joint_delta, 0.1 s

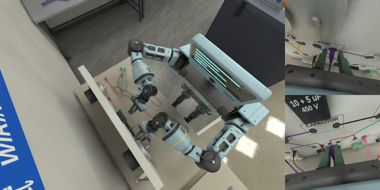R joints 130 48 -104 126 51 -75 86, 542 -188 277, 75 0 -67, 0 -100 0, 11. L joints 114 10 -85 94 44 -89 82, 604 -18 281, 74 0 -67, 0 -100 0, 30. Torso joints 443. Base. Camera 606 41 1133, -22 -30 -93, -80 60 -1

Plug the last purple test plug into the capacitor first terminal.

R500500500500500500500489 L501502501508501495503501 B500500500
